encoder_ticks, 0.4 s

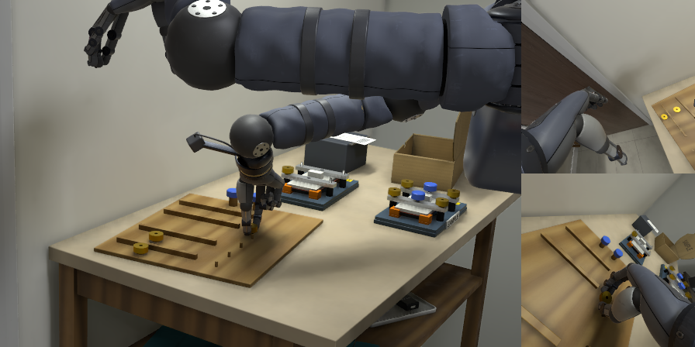R joints 48 37 -71 89 30 -107 131, 519 -296 24, 0 0 -100, 10 -100 0, 18, tips 16 29 124, 24 60 125, 7 63 125, -9 40 60, -21 40 55. L joints 86 13 -67 86 49 -97 62, 611 -3 357, 0 0 -100, -100 0 0, 96, tips 15 12 123, 21 -106 124, 4 -106 125, -13 -107 122, -28 -104 102. Torso joints 752. Base. Camera 72 1142 578, 28 -92 -29, -95 -30 6
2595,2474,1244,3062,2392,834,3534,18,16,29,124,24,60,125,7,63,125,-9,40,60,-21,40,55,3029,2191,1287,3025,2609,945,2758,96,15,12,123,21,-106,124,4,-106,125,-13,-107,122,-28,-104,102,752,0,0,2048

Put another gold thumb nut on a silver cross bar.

2635,2581,1247,3201,2423,828,3451,3,16,36,123,23,56,124,6,59,124,-10,40,58,-21,41,52,3031,2189,1287,3024,2610,943,2758,96,15,12,123,21,-106,124,4,-106,125,-13,-107,122,-28,-104,102,751,0,0,2048
